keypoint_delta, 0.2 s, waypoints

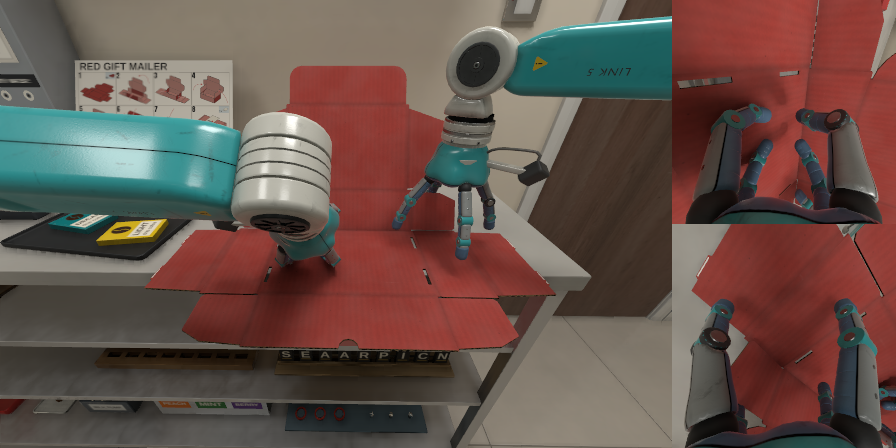R 170 214 351, 0 100 1, -100 0 1, 126, tips 0 -72 123, 73 0 123, 0 72 123, -78 0 120. L -39 228 325, 0 73 68, -71 -48 51, 40, tips 0 26 123, 27 0 123, 0 -27 123, -27 0 123. Base. Head 0 32. Camera 1055, 0 52 85, 100 0 0

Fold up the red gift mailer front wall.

R491523494500501498500501496t500500500i500500500m500500500r507500504 L498510499489495507510509491i515500503m500484502r500500500 B500500500
